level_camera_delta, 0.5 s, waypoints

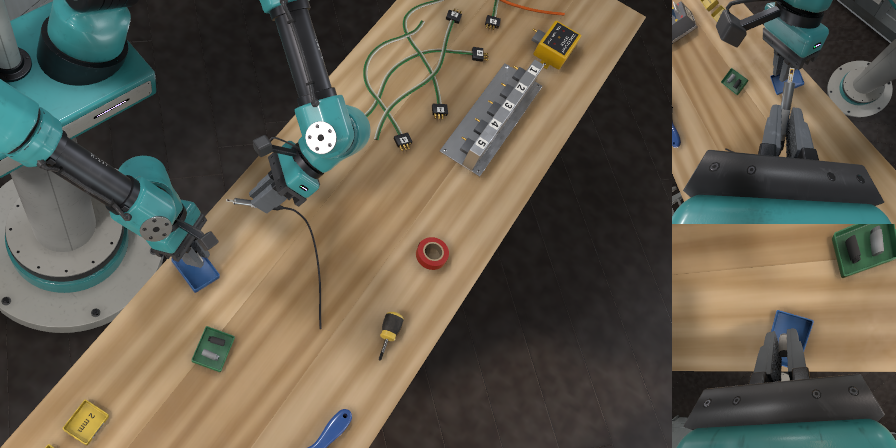R -59 1391 648, 45 86 -23, -45 0 -89, 11. L 52 1277 709, -64 68 -36, -19 31 93, 11. Camera 1451, 12 88 46, 99 -14 0

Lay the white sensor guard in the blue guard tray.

R500510500500500500496 L500500500500500500489
